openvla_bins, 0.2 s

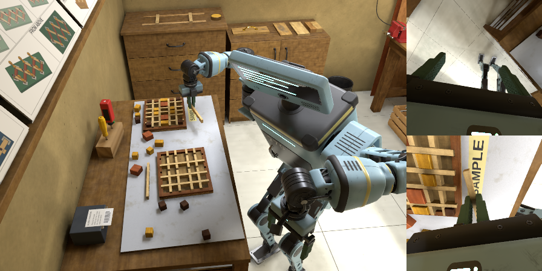R -61 -155 1728, 1 78 63, 92 -26 30, 9. L 230 283 919, 3 78 63, -58 -50 64, 110. Base. Camera 1057, -3 -78 -63

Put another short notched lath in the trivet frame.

121 151 99 126 103 111 1 128 128 128 128 128 128 255 128 128 128
